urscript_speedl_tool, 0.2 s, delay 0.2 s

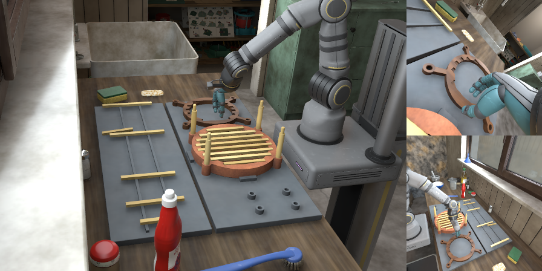R 100 706 1352, 3 99 -12, -24 12 96, 30, tips 12 18 105, 20 61 105, 5 61 106. Base. Camera 779, 3 51 86, 100 -6 0

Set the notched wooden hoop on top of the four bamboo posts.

speedl(in_tool([0.000, 0.000, 0.000, 0.00, 0.00, 0.00]), a=5)
rq_move(161)
set_thumb([0.000, 0.000, 0.000])
set_index([0.000, 0.000, 0.000])
set_middle([0.000, 0.000, 0.000])
set_base([0.000, 0.000, 0.00])
